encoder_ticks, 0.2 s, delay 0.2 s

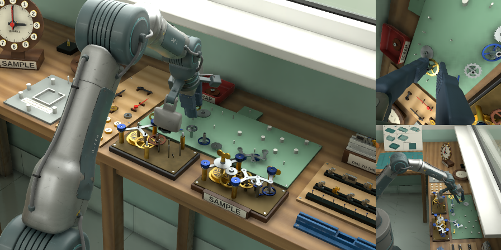R joints 4 35 91 1 31 -92, 719 -47 29, 39 -2 -92, -92 4 -39, 22. Torso joints 25. Base. Camera -617 -439 934, 79 24 -56, 32 -95 5
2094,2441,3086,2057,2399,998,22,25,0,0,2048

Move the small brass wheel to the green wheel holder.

2094,2446,3089,2057,2392,997,14,25,0,0,2048
